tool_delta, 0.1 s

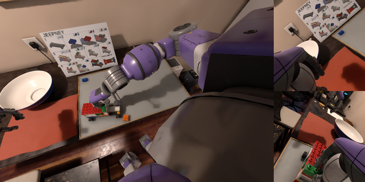R -175 454 166, -1 100 -4, -100 -2 -7, 10, tips 15 34 124, 24 58 125, 6 59 124, -10 43 56. L -521 410 72, 0 100 0, 19 0 -98, 24, tips 15 -27 124, 24 -67 126, 7 -66 125, -10 -40 66. Base. Head -41 61. Camera 586, 0 87 49, 100 0 0

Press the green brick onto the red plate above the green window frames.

R500499502501500500490t500502499i499499500m500500500r500500500 L500500499t500500500m501499500r500500500 B500500500
